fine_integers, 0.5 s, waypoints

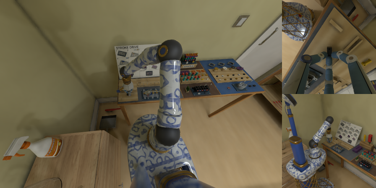R 476 121 35, 0 0 -100, 100 -2 0, 7, tips 0 -13 147, 13 9 146, -4 3 145. Base. Head -14 57. Camera 8 134 728, 52 -13 -84, -25 -97 0
47583,12066,3450,22368,22013,42,665,0,-1336,14659,1288,865,14641,-426,280,14543,0,0,0,-2513,10008

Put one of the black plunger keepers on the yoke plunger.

46200,113,6784,15527,27299,-58,0,0,-900,14476,848,448,14418,-308,173,14416,3,-3,-3,-2534,10001
